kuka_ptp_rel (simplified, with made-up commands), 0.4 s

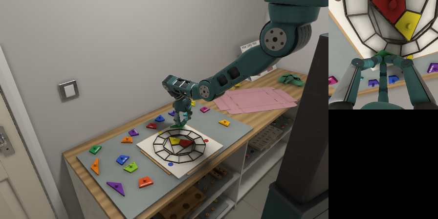R joints -13 39 46 -25 -109 -43, 546 69 87, 9 5 -99, 58 81 10, 7, tips 0 -12 151, 10 6 152, -11 6 152. Torso joints 811. Base. Camera -357 595 785, 78 -37 -51, -45 -89 -4

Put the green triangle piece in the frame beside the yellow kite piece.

PTP_REL {A1 -3.04, A2 4.88, A3 -9.39, A4 21.76, A5 -1.57, A6 43.43}
GRIP(0.0)
